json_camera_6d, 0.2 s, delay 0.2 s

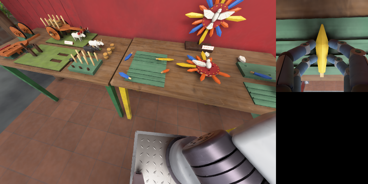R 841 7 512, -1 55 83, 97 20 -12, 25, tips 18 -20 147, 18 21 147, -18 18 147, -18 -18 147. Base. Camera 1299, 0 -56 -83
{"arm": {"position": [0.841, 0.007, 0.512], "rotation": [0.236, -0.809, 0.538, 0.972, 0.205, -0.118], "gripper": 0.025, "thumb": [0.018, -0.020, 0.147], "index": [0.018, 0.021, 0.147], "middle": [-0.018, 0.018, 0.147], "ring": [-0.018, -0.018, 0.147]}, "base": [0.000, 0.000, 0.000]}

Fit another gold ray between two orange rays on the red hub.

{"arm": {"position": [0.840, 0.003, 0.506], "rotation": [0.236, -0.809, 0.539, 0.972, 0.205, -0.118], "gripper": 0.000, "thumb": [0.018, -0.012, 0.145], "index": [0.018, 0.011, 0.144], "middle": [-0.018, 0.008, 0.144], "ring": [-0.018, -0.010, 0.144]}, "base": [0.000, 0.000, 0.000]}
